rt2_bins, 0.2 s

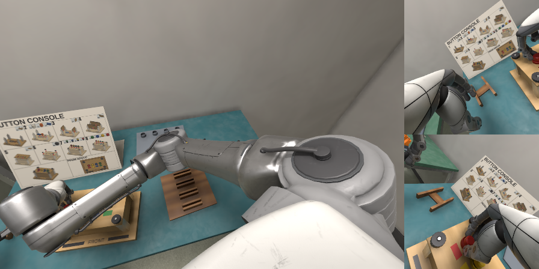R 552 176 942, 0 0 -100, 100 0 0, 16, tips 15 31 134, 25 65 135, 6 64 134, -11 47 60. L 566 402 992, 0 0 -100, -97 26 0, 44, tips 14 -20 134, 25 -80 135, 6 -81 135, -10 -43 71. Base. Head -38 47. Camera 117 -46 1516, 53 -42 -73, -62 -79 0

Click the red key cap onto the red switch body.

0 128 127 128 128 128 128 209 128 127 128 128 130 128 128 129 129 128 128 128 128 128 128 128 128 128 147 128 128 128 128 128 128 128 128 128 128 128 128 128 128 128 128 128
